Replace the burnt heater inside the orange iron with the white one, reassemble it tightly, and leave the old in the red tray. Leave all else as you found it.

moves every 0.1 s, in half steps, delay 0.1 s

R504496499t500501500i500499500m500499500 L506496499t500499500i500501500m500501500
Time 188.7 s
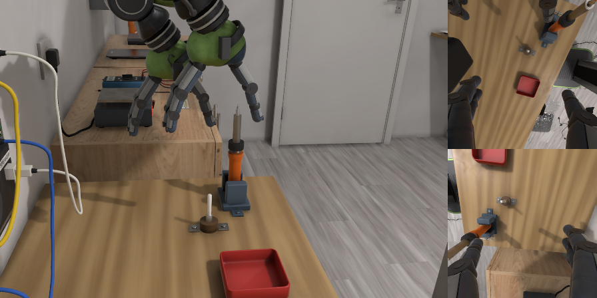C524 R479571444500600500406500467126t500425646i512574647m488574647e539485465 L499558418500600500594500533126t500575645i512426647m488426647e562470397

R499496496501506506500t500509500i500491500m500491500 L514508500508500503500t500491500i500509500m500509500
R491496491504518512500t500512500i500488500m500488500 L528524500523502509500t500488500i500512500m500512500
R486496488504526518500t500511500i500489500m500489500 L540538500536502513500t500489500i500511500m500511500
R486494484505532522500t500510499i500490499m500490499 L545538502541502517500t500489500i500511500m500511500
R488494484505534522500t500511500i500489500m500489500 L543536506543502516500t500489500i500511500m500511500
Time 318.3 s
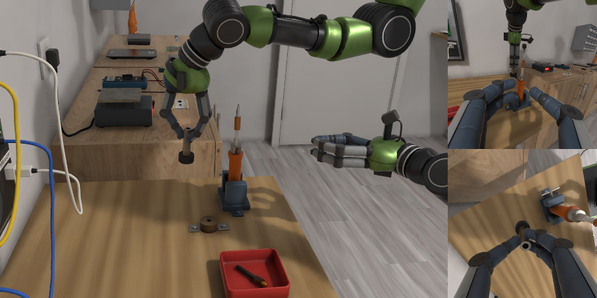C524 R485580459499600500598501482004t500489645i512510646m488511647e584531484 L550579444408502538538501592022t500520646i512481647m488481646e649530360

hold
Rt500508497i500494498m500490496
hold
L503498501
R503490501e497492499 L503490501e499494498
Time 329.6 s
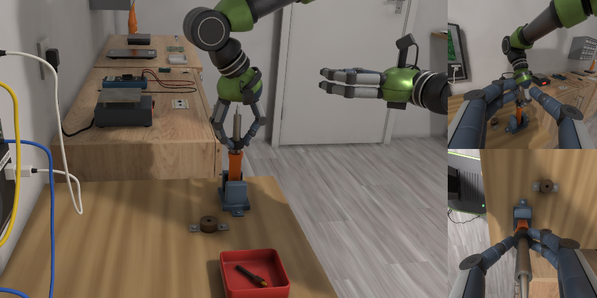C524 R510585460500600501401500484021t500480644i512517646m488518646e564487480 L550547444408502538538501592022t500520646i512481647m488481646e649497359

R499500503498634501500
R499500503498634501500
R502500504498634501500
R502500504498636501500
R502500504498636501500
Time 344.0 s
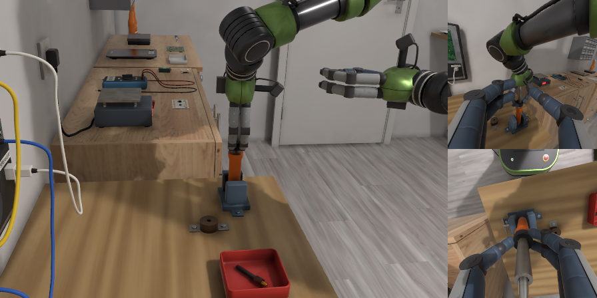C524 R510586461499600500493500400021t500480644i512517646m488518646e582497478 L550547444408502538538501592022t500520646i512481647m488481646e649497359

R500496500500634500500
R500498500500634500500
R500498500499634498500
R500496500497634499500
R498496501497634499500
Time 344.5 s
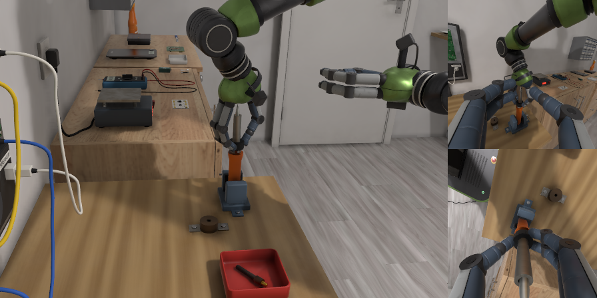C524 R510586460499600501406500465021t500480644i512517646m488518646e565486478 L550547444408502538538501592022t500520646i512481647m488481646e649497359

R498498501497634499500
R499498503497634499500
R499498503496634502500
R499498503496634502500
R501498502496634502500
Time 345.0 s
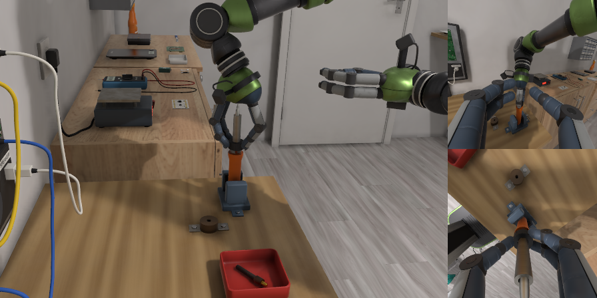C524 R510586460500600501422499563021t500480644i512517646m488518646e573494487 L550547444408502538538501592022t500520646i512481647m488481646e649497359

R501498502498634501500
R502498504498634501500
R502498504497636504500
R502498504497636504500
R504498503499634503500
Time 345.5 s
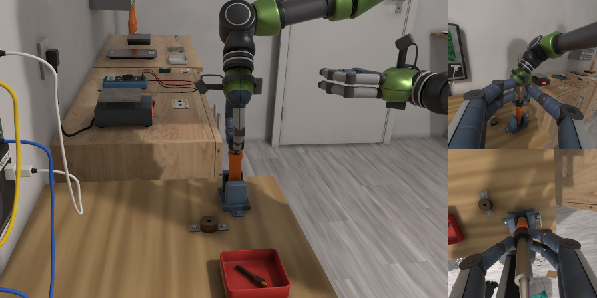C524 R510586460501600501515499599021t500480644i512517646m488518646e593503492 L550547444408502538538501592022t500520646i512481647m488481646e649497359

R503498501497608504500
R503498501497564504500
hold
hold
hold
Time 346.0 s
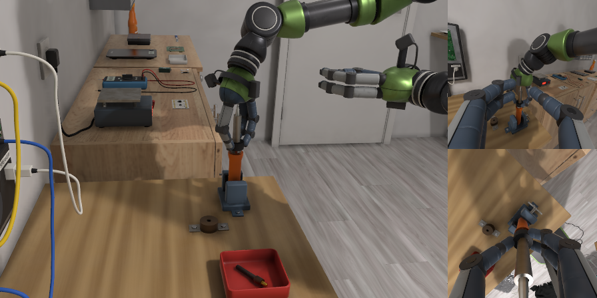C524 R510586460501600500560500580020t500480644i512517646m488518646e601505493 L550547444408502538538501592022t500520646i512481647m488481646e649497359

hold
Rt500516494i500488495m500488495
Rt500499500i500499500m500499500
Rt500499500i500501500m500501500
R503498501500492500500t500498500i500502500m500503500
R503498501500456500500t500498500i500503500m500504500
R503498501500414500500t500495500i500508500m500508500
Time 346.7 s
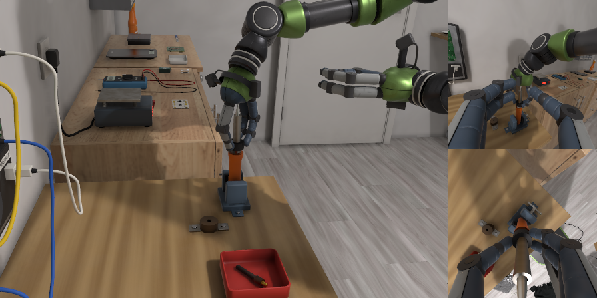C524 R510586461501600501553499585027t500476645i512520646m488520646e600504493 L550547444408502538538501592022t500520646i512481647m488481646e649497359

R500498500498386501500t500493500i500508500
R500498500498376501500t500493500
R498498501498374501500t500498501
R500498500499372498500
R502496499499372498500i500500501
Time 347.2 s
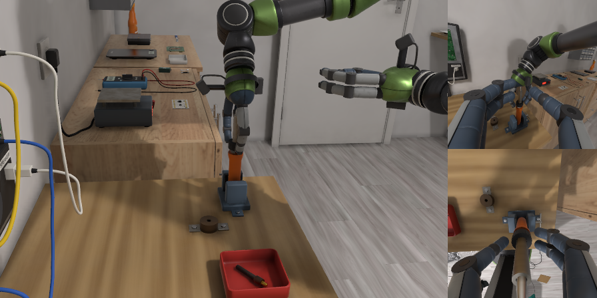C524 R510586461499600500462499593041t500470645i512528646m488527646e583499490 L550547444408502538538501592022t500520646i512481647m488481646e649497359

R502496499501374497500
R502496499500374500500
R502496499500374500500
R504498498500374500500
R502498499502374499500
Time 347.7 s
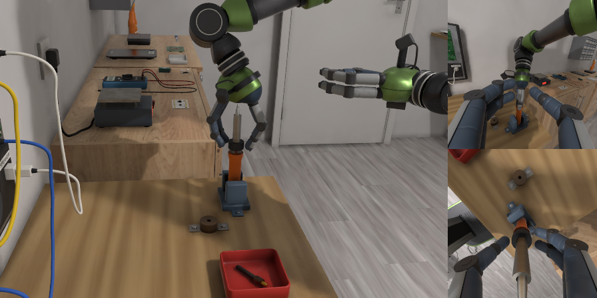C524 R510586461499600500402499519040t500471646i512528647m488527646e567489483 L550547444408502538538501592022t500520646i512481647m488481646e649497359

R502498499502374499500
R502496499502374499500
R504498500502374499500
R504498500502374499500
R504498503500374500500
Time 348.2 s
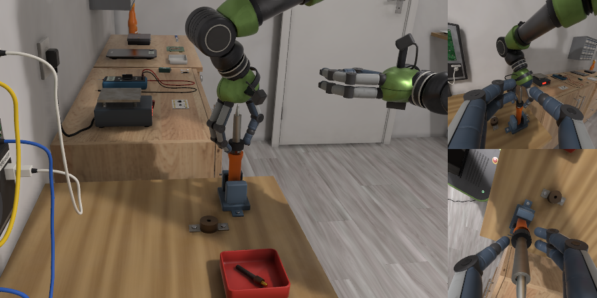C524 R510586460500600500424500435040t500471646i512528647m488527646e566487477 L550547444408502538538501592022t500520646i512481647m488481646e649497359

R503498501500374500500
R504498503501374502500
R503498501501374502500
R504498503501374502500
R504500503501374502500
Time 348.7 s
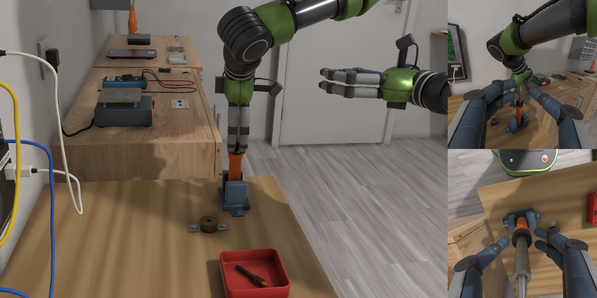C524 R510586460500600499513499401040t500471646i512528647m488527646e582497478 L550547444408502538538501592022t500520646i512481647m488481646e649497359

R504500503501374502500
R504500503501380502500
R501498502501418502500
R501498502501460502500
hold
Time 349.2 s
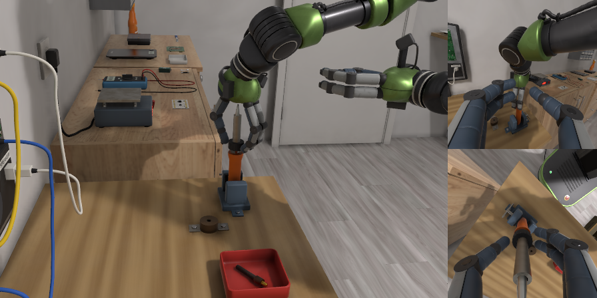C524 R510586461500600500584500445040t500471646i512528647m488527646e598504486 L550547444408502538538501592022t500520646i512481647m488481646e649497360

hold
hold
Rt500504500i500495500m500497501
Rt500505500i500494500m500496501
Rt500505500
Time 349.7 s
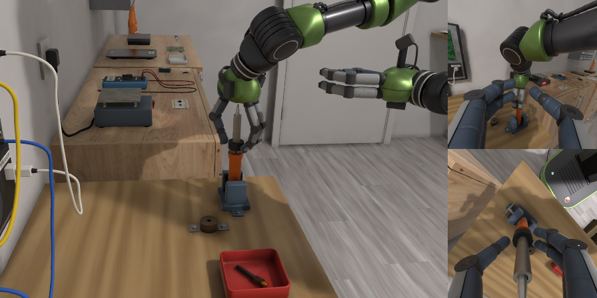C524 R510586461500600500584500446035t500473646i512525647m488526647e599504487 L550547444408502538538501592022t500520646i512481647m488481646e649497360

R503498501498502501500t500505500i500494500m500494500
Rt500505500i500494500m500494500
R503500501500502500500t500505500i500494500m500494500
Rt500500499i500499500m500494500
R503500501500508500500t500501499i500498499m500499499
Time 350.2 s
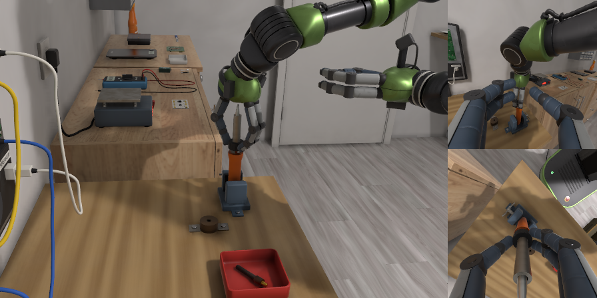C524 R510586461500600500583500445025t500477646i512519648m488519647e599504487 L550547444408502538538501592022t500520646i512481647m488481646e649497360

R503500501500544500500t500514495i500488496m500490496
R501500502500584500500t500526489i500480492m500482492
R500498500500610500500m500482493
R500498500500620500500t500526489i500481492m500481493
R502498499500622500500t500527487i500478490m500478491
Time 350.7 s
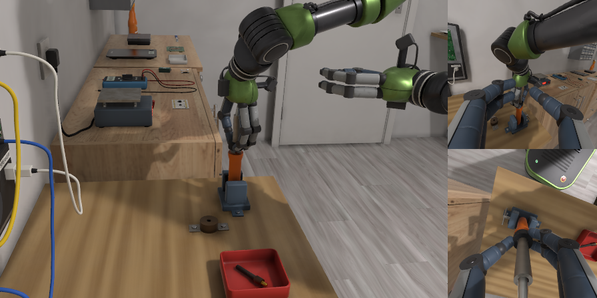C524 R510586461500600500546500411021t500480644i512517647m488518646e592501483 L550547444408502538538501592022t500520646i512481647m488481646e649497359

R502498499500624500500t500530485i500476489m500476490
R500498500499624498500t500531484i500475488m500475489
R500498500499624498500
R500498500499622498500
R500498500499622498500
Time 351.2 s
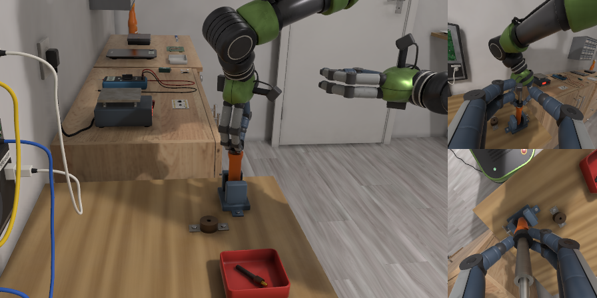C524 R510586461499600500453499412020t500480644i512517646m488518646e574492476 L550547444408502538538501592022t500520646i512481647m488481646e649497360

R500498500499622498500
R500498500499624498500
R500498500500624500500
R498498501498624501500
R499498503498624501500
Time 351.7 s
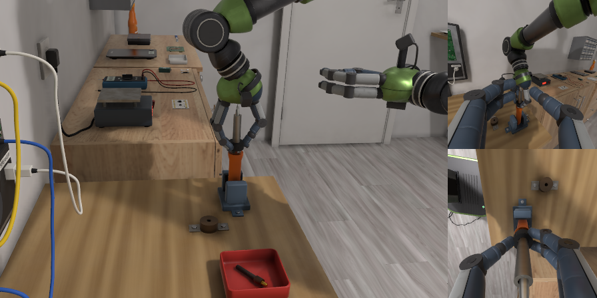C524 R510586460500600501401500487020t500480644i512517646m488518646e564486479 L550547444408502538538501592022t500520646i512481647m488481646e649497359

R499498503498624501500
R499498503498624501500
R501498502498624501500
R501498502498624501500
R501498502496618502500
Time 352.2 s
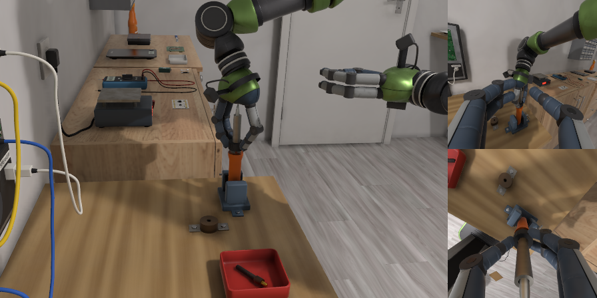C524 R510586460501600501440499580020t500480644i512517646m488518646e577496489 L550547444408502538538501592022t500520646i512481647m488481646e649497359

R502498504496582502500
hold
hold
R501496502501506502500
hold
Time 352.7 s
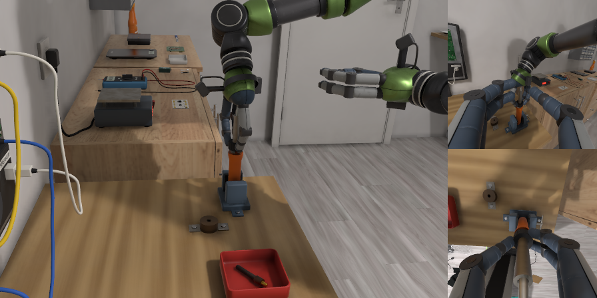C524 R510586460501600500471500596021t500480644i512517646m488518646e584499491 L550547444408502538538501592022t500520646i512481647m488481646e649497359

hold
R501498502498538501500
R501498502498568501500
R502496504499562503500t500530485i500474488m500474488
R501496502501534502500
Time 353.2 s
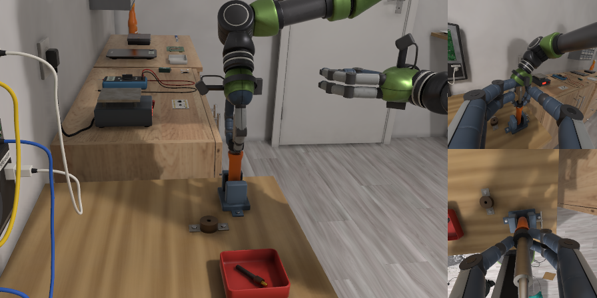C524 R510586460501600500494500600021t500480644i512517646m488518646e588501491 L550547444408502538538501592022t500520646i512481647m488481646e649497359

hold
Ri500477489m500472487
hold
R505498502498506501500
R505498502500536500500
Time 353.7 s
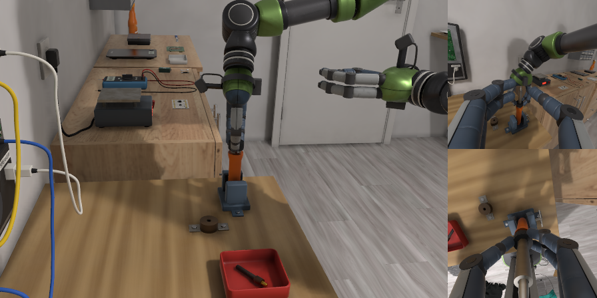C524 R509586460500600500504500600020t500480644i512515646m488519647e591502492 L550547444408502538538501592022t500520646i512481647m488481646e649497359

R505498502500564500500
R507498501500558500500
Rt500529486i500479490m500471486
hold
R511500499500504500500
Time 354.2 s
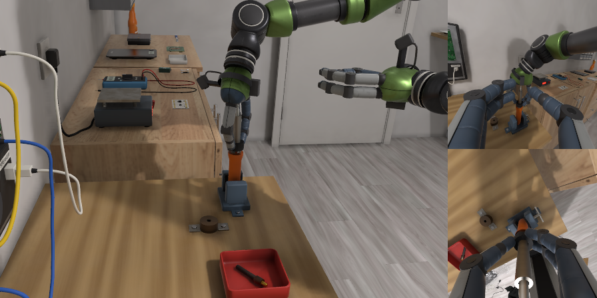C524 R509586461500600500533500594019t500481644i512513646m488520647e596503492 L549547444408502538538501592022t500520646i512481647m488481646e649497359

Ri500481490m500469485
Rt500522491i500486493m500476490
Rt500508497i500495498m500491497
Rt500499500i500501500m500501500
Rt500498500i500502500m500502500
R512500501500494500500t500497500i500504500m500503500
R511500499502456499500t500496500i500504500m500503500
R507502501502412499500t500492501i500512500m500506500
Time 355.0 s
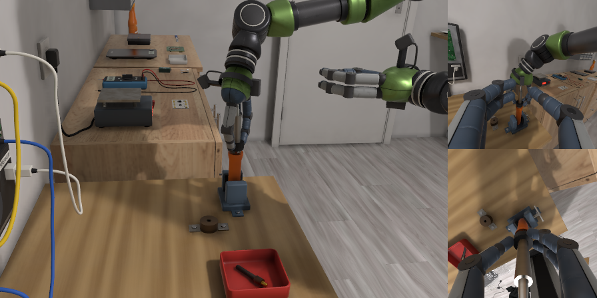C524 R509586461500600500530500595026t500477644i512517646m488523647e595503492 L550547444408502538538501592022t500520646i512481647m488481646e649497359

R502500499500382500500t500491501i500514500m500504499
R500500500497380499500i500513500
R499498498497416499500t500499501i500504500
R500496500499458498500i500499500
Rt500503500
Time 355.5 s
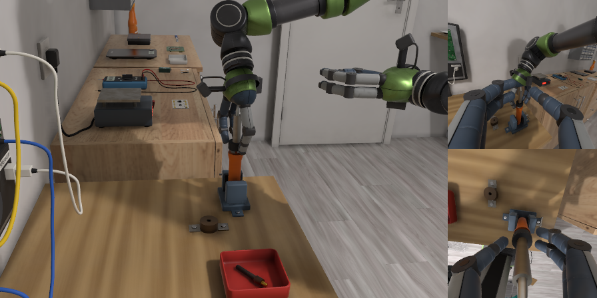C524 R510586461500600500459500591044t500468645i512531646m488528646e582499490 L550547444408502538538501592022t500520646i512481647m488481646e649497359

R503496501
Rt500501500
Rt500504500i500496500m500496500
Rt500504500i500496500
R500500500500502500500t500505500i500496500m500496500
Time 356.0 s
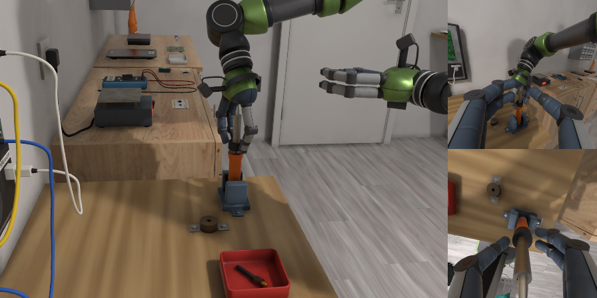C524 R510586461500600500454500589037t500473645i512527646m488526646e581498490 L550547444408502538538501592022t500520646i512481647m488481646e649497359

Rt500505500i500496500m500496500
Rt500504500i500496500m500496500
Rt500499500i500496500m500496500
Rt500499500i500496500m500496500
R503498501500502500500i500496500m500496500
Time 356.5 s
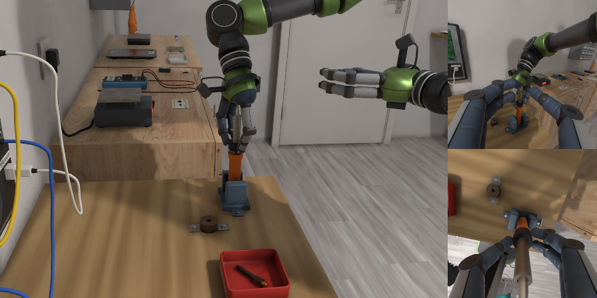C524 R510586460500600500455500589028t500476645i512521646m488521646e581498490 L550547444408502538538501592022t500520646i512481647m488481646e649497359

Ri500496500m500496500
Ri500496500m500501500
R503498501500506500500t500512496i500492497m500492497
R503500501500530500500t500524490i500483493m500483493
R503500501500552500500t500528487i500479491m500478491
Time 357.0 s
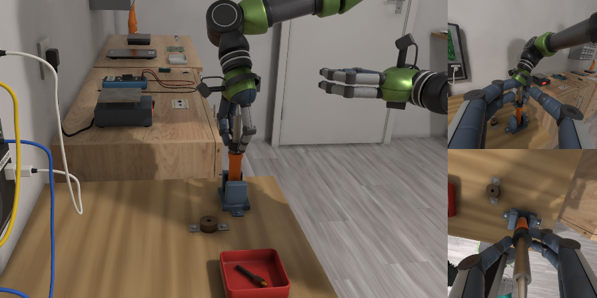C524 R510586461500600500458500591023t500478645i512518646m488518646e582499490 L550547444408502538538501592022t500520646i512481647m488481646e649497359

R503498501500546500500t500521491i500483493m500483494
Rt500523490i500482492m500481492
R503498501500510500500t500526488i500480491m500478491
Rt500528486i500477490m500475489
hold
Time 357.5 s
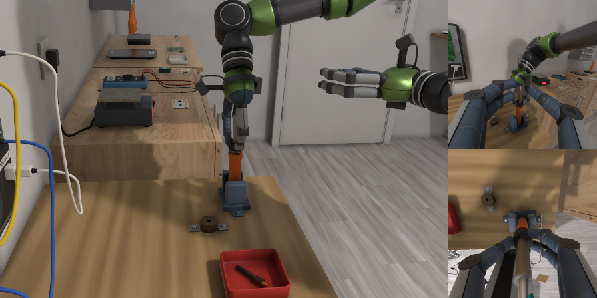C524 R510586460501600500480500598021t500480644i512516646m488518646e586500491 L550547444408502538538501592022t500520646i512481647m488481646e649497359

R504498503500506500500i500478490
R504498503500528500500t500528486
R504498503500548500500
R504498503498544501500
R508498502498526501500
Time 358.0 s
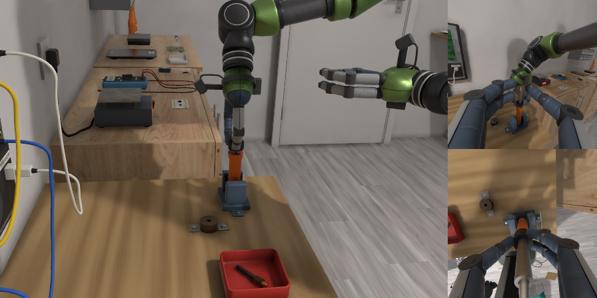C524 R509586460500600500499500600019t500480643i512513645m488519646e589501492 L550547444408502538538501592022t500520646i512481647m488481646e649497359

Ri500483492m500473488
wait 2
Rt500515495i500492497m500485495
Rt500499500i500499500m500499500
Rt500498500i500501500m500501500
Rt500498500i500502499m500502500
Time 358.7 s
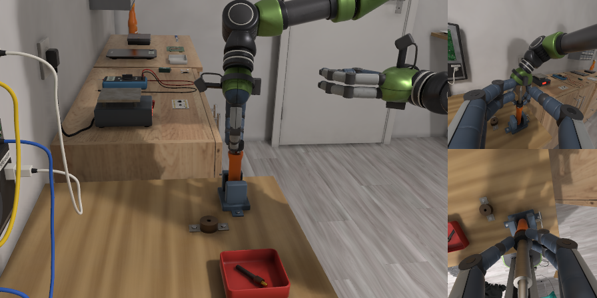C524 R509586461499600500503500600022t500478644i512514646m488520647e591502492 L550547444408502538538501592022t500520646i512481647m488481646e649497359

R509500500t500498500i500503499m500503500
Rt500492500i500512500m500509500
Rt500481501i500523500m500516500
Rt500482501i500526500
Rt500491501i500514501
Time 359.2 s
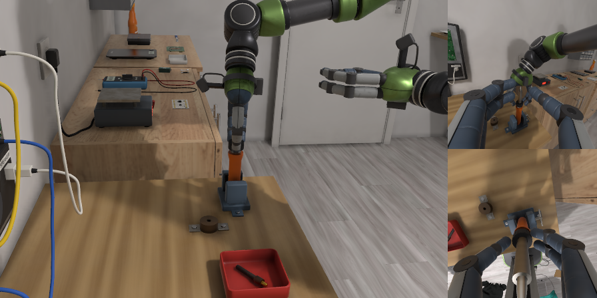C524 R510586461500600500503500600040t500470644i512525646m488528647e591502492 L550547444408502538538501592022t500520646i512481647m488481646e649497359

Ri500504501
Rt500502500i500498501
hold
R503486501
R503464501
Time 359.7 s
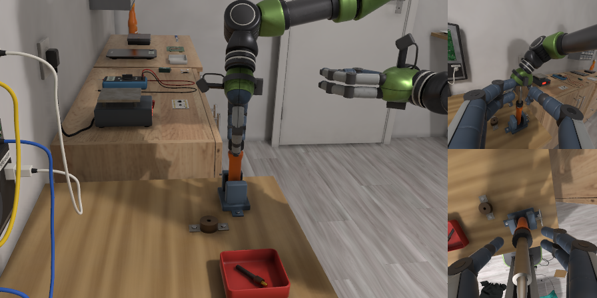C524 R510586461500600500503500600060t500461645i512538647m488537647e591502492 L550547444408502538538501592022t500520646i512481647m488481646e649497359

R503438501
R500414500
R502396504
R506382506
R517386527
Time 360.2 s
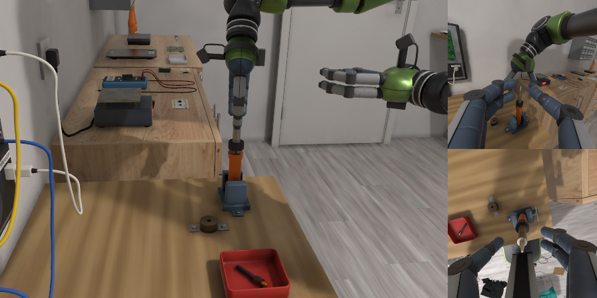C524 R510566461499600500503500600060t500461645i512538647m488537647e596503493 L550547444408502538538501592022t500520646i512481647m488481646e649497359

R531404558
R543424584
R550440596
R549450591
R544460581
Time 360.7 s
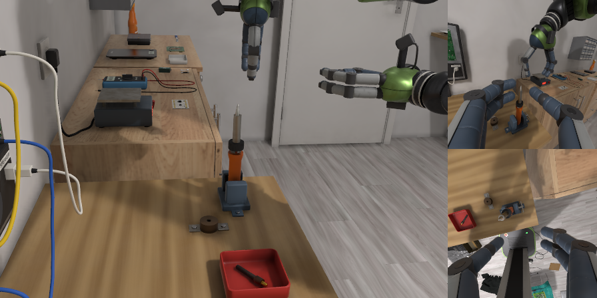C524 R518549478499600499503501600060t500461645i512538647m488537647e605505497 L550547444408502538538501592022t500520646i512481647m488481646e649497359

R531472558
R516486530
R507496510
hold
R503500501502500499500
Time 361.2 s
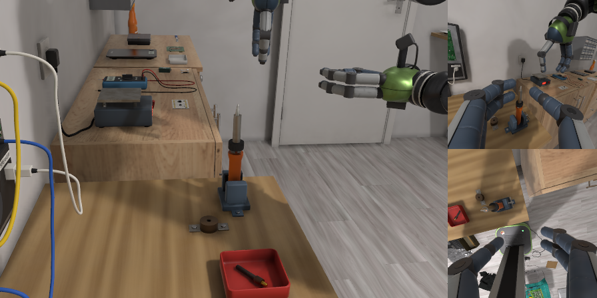C524 R522545485500600500503501600060t500461645i512538647m488537647e607506498 L550547444408502538538501592022t500520646i512481647m488481646e649497360

hold
hold
hold
hold
hold
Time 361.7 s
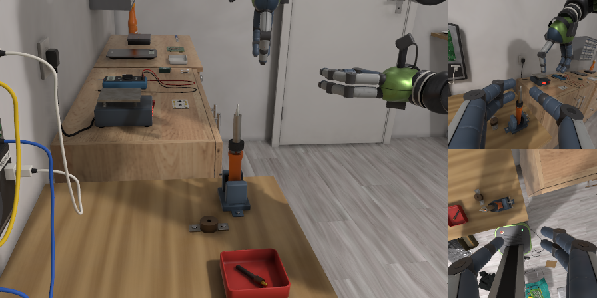C524 R522545485500600500503500600060t500461645i512538647m488537647e607506498 L550547444408502538538501592022t500520646i512481647m488481646e649497360

hold
hold
hold
hold
hold
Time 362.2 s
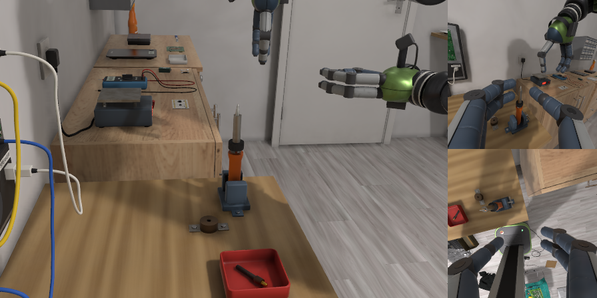C524 R522545485500600500503500600060t500461645i512538647m488537647e607506498 L550547444408502538538501592022t500520646i512481647m488481646e649497360

done
